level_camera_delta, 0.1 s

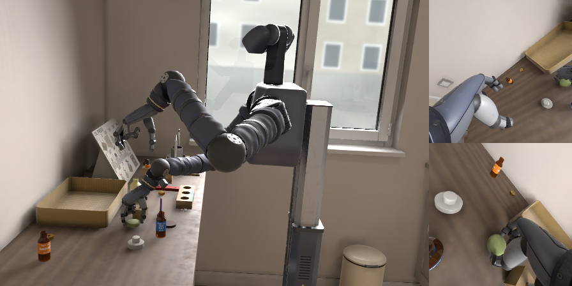R -268 656 1506, 0 100 0, -91 0 -41, 30, tips 15 16 124, 15 77 126, 6 43 67, -10 41 60, -21 40 54. L -217 306 1260, 0 100 0, 100 0 -4, 73, tips 15 -3 125, 24 -91 126, 7 -91 125, -10 -40 66, -22 -39 60. Base. Camera 682, 1 22 98, 100 -6 0

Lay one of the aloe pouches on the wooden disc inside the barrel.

R500460503500500500485t500505500i500495500m500500500r500500500l500500500 L500500500500500500501t500501500i500500500m500500500r500500500l500500500 B500500500
